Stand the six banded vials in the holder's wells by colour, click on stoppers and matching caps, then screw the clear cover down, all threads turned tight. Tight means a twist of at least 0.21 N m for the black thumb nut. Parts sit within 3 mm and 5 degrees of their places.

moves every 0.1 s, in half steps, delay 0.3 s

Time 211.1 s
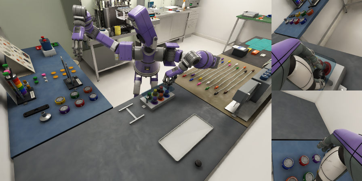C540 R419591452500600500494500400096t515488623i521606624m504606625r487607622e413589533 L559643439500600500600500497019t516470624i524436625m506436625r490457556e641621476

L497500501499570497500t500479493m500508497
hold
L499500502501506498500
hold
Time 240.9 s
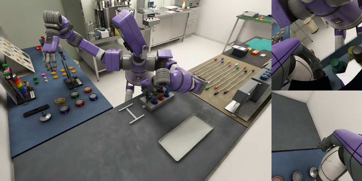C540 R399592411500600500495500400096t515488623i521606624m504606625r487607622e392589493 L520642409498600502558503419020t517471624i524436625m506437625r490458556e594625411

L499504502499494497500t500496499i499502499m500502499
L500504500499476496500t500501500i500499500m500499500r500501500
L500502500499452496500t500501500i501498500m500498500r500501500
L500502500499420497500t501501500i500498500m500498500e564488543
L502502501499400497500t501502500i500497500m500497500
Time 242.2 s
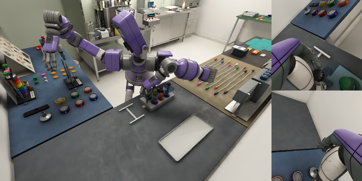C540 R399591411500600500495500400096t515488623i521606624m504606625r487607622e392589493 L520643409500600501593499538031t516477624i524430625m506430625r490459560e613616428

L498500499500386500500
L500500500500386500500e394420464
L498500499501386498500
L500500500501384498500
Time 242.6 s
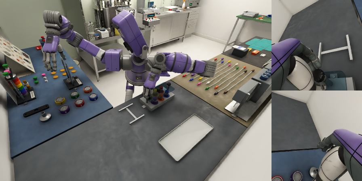C540 R399591411500600500495500400096t515488623i521606624m504606625r487607622e392589493 L520643409500600501535499594032t516477624i523429625m506430625r490460565e604603424

L499500502503386497500e400456485
L500500500503386499500
L498500499501388498500e429462505
L500500500501394498500e443458516
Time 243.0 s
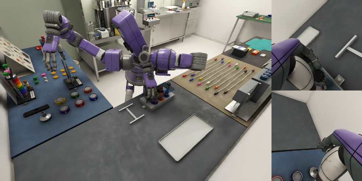C540 R399591411500600500495500400096t515488623i521606624m504606625r487607622e392589493 L520643409499600500456499590033t516477624i523429625m506430626r490460566e583589417

L500498500501430498500
hold
L500500500
hold
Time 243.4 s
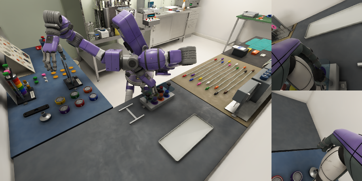C540 R399591411500600500495500400096t515488623i521606624m504606625r487607622e392589493 L520643409499600501405499530033t516477624i523429625m506430626r490460566e568581418

Lt499498501i500501501m500503500
Lt499496501i500507501m500505500
L500500500498502499500t500495500i500504500m500505500
Lt500494500i500507500m500505500
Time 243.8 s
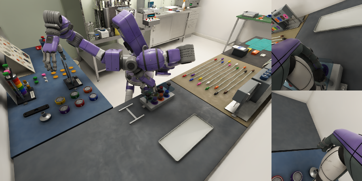C540 R399591411500600500495500400096t515488623i521606624m504606625r487607622e392589493 L520642409500600501402500518033t516477624i523429625m506430626r490460566e566580418

L499500502498504499500t500496499i500503499m500502499
L499500502500512500500t501489497i500506498m500505498r500500498
L500500500500526500500t502481494i499509497m500508496r500500497e509496505
L500500500500560500500t502480493i498511497m500510496r500500497
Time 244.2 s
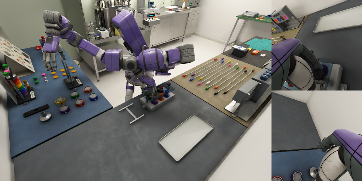C540 R399591411500600500495500400096t515488623i521606624m504606625r487607622e392589493 L520642409500600500402500519023t515473625i523434626m506434626r490460566e566580418

L500500500499594502500t501480493i498512497m500510496r500500497
L500500500499610502500r500500497
L500500500500614500500r500500497e585528510
L500500500500614500500r500499497e597556505
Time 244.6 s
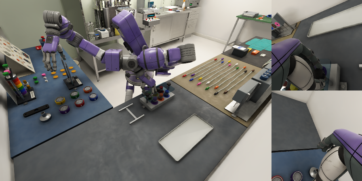C540 R398591411500600500495500400096t515488623i521606624m504606625r487607622e392589493 L520643409500600500409500541019t516470624i524435625m506435625r490460563e569580419

L500500500500614500500
L500500500500616500500r500499497e608600511
L500500500498616499500
L500500500500614500500
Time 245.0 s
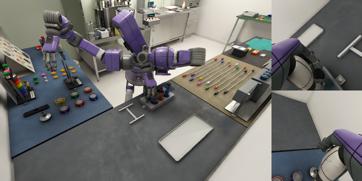C540 R399591411500600500495500400096t515488623i521606624m504606625r487607622e392589493 L520643409500600500467500594019t515470624i524436626m506436625r490459559e586587420

L500500500501614498500r500499499
L500500500500616500500
L498500499500616500500
L498500499500618500500
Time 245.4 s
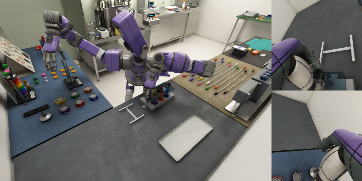C540 R399591411500600500495500400096t515488623i521606624m504606625r487607622e392589493 L520643409500600500548500588019t515470624i524436626m506436625r490458556e607607425

L498500499498616499500
L498500499498618499500
L498500499500616500500e440520443
L498500499500616500500
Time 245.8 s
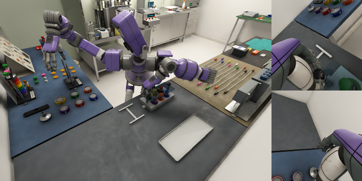C540 R399591411500600500495500400096t515488623i521606624m504606625r487607622e392589493 L520643409500600500597500524019t515471624i524436625m506436625r490457556e613619426

L497500501498608499500e421502444
L497500501499570497500
hold
L499500502499506497500t499479493m500507497r500499500
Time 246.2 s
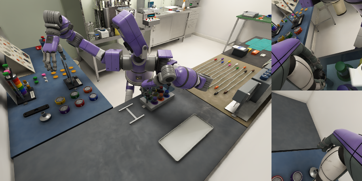C540 R399591411500600500495500400096t515488623i521606624m504606625r487607622e392589493 L520643409499600500583501444019t516471624i524436626m506437625r490457556e601625416

hold
Lt499484495i499508497m500506498
Lt500495499i500503499m500502499r500501500
L499500502499494497500t500501500i500499500m500499500
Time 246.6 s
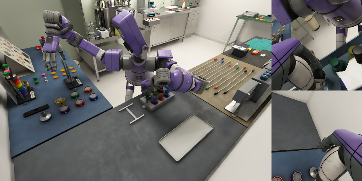C540 R399591411500600500495500400096t515488623i521606624m504606625r487607622e392589493 L520643409499600500562501421019t517471624i524436626m506437625r490457556e594625411

L499500502499476497500t500501500i500499500
L500500500501452498500t500501500i499498500m500498500e540486527
L502500501501422498500t501501500i500497500m500497500
L502500501500400500500t501504500i500494500m500495500r500500502
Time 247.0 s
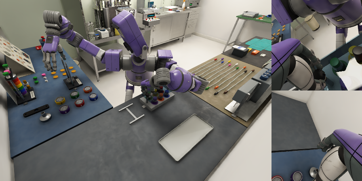C540 R399591411500600500495500400096t515488623i521606624m504606625r487607622e392589493 L520643409499600500563501422022t516473624i524436625m506436625r490457556e595625411

L502502501500392500500t500504500i500495500r500501505
L502500501499388502500t499502500m500497500r500501505
L499500502499388502500r500501506e537466547
L499498502499388502500r500501505
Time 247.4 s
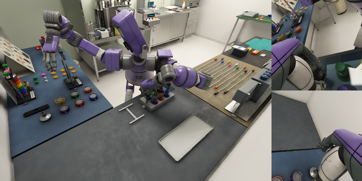C540 R399591411500600500495500400096t515488623i521606624m504606625r487607622e392589493 L520643409500600500593500463028t517475624i524432625m506433625r490458556e605622419

L499498502500390500500r500501504
L500500500502390501500t499500500e472440489
L498500499501388503500
L498498499499386502500
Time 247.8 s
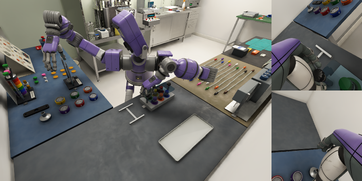C540 R399591411500600500495500400096t515488623i521606624m504606625r487607622e392589493 L520643409500600499591500542033t516478624i524429625m506430625r490459564e614616428

L497500501500388500500e402420457
L498500499500390500500
L498500499500388500500
L498500499501386498500e392444477
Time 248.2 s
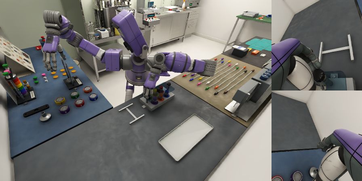C540 R399591411500600500495500400096t515488623i521606624m504606625r487607622e392589493 L520643409499600500523500597033t515478624i524429625m506430625r490460566e599598421

L499500502503386499500
L499500502503386499500
L500500500500388500500e431464506
L498500499500396500500e444450524
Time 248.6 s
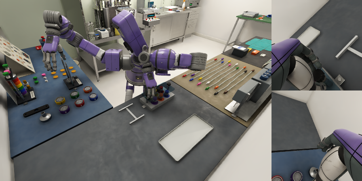C540 R399591411500600500495500400096t515488623i521606624m504606625r487607622e392589493 L520643409499600499446500584033t515478624i524429625m506430625r490460566e578587417

L498498499500434500500
L500498500500474500500
hold
hold
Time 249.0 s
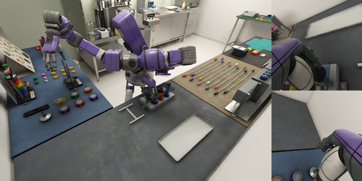C540 R399591411500600500495500400096t515488623i521606624m504606625r487607622e392589493 L520643409500600500404500530033t515478625i524429625m506430625r490460566e568580418

hold
hold
L500502500t500494500i500505500m500504500
L500502500502502501500
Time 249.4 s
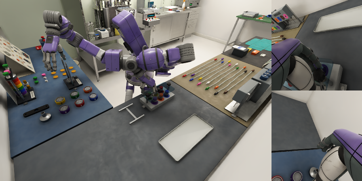C540 R399591411500600500495500400096t515488623i521606624m504606625r487607622e392589493 L520643409500600500402500518033t515478624i524429625m506430625r490460566e566579419

L500502500t500495500i500505500m500504500
L500500500500504500500t500495500i500505500m500504500
L500500500500512500500t500496499i500502500m500501500
L500500500500526500500t501488496i499505498m500504498r500500498
L500502500500560500500t502481494i498509497m500508497r500500497e523500505
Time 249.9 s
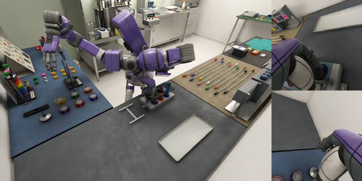C540 R399591411500600500495500400096t515488623i521606624m504606625r487607622e392589493 L520643409499600500402499519024t515473625i524433626m506433625r490460566e566580419

L500500500500594500500t501480493i498510496m500509496r500500497
L502500501500612500500t501480494i499511497r500500497
L502500501500612500500m500509497r500500497
L500500500500616500500r500500497e601560500
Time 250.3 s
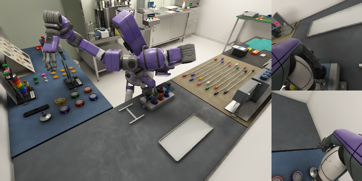C540 R398591411500600500495500400096t515488623i521606624m504606625r487607622e392589493 L520643409500600501409499541020t516470624i523435625m506435625r490460564e569580419

L500500500499614502500r500499497
L500500500499614502500e612598512
L500500500500614500500
L501500498500616500500r500499498
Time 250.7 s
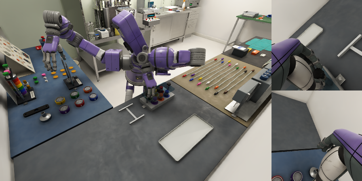C540 R399591411500600500495500400096t515488623i521606624m504606625r487607622e392589493 L520643409500600501467499595019t515470624i524435625m506435625r490460560e586587420

L500500500500614500500
L500500500500612500500
L498500499499610502500t502480493r500499499
L498500499499614502500
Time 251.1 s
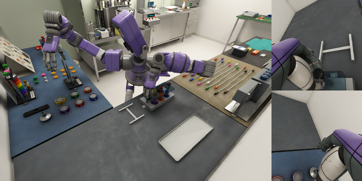C540 R399591411500600500495500400096t515488623i521606624m504606625r487607622e392589493 L520643409500600501549499587019t515470624i524435625m506435625r490459558e607607425

L498500499500614500500e480532471
L498500499498616499500
L498500499498616499500
L497500501500618500500
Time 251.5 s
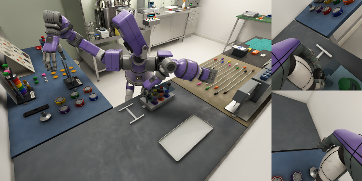C540 R399591411500600500495500400096t515488623i521606624m504606625r487607622e392589493 L521643409500600501597500525019t515470624i524436625m506435625r490457556e613619427

L497500501501610498500e420502441
L497500501501576498500
hold
hold
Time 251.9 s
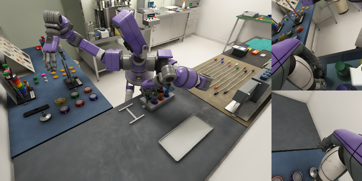C540 R399591411500600500495500400096t515488623i521606624m504606625r487607622e392589493 L521643409499600500584501446019t516470624i524435625m506436625r490457556e602625416

L499500502499502497500
hold
Lt499484495i498508498m500506498
Lt499494498i499503499m500502499
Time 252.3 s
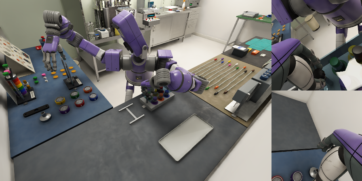C540 R399591411500600500495500400096t515488623i521606624m504606625r487607622e392589493 L520643408499600501562501422019t517470624i524435625m506436625r490457556e595625411

L501500503499496497500t500501500i500499500m500499500
L501500503499478497500t500501500m500499500
L501500503501454498500t500501500i500498500m500498500e536492524
L502500501500424500500t501501500i500498500m500498500
L502500501500404500500t501504500i500495500m500496500r500500501e569482555
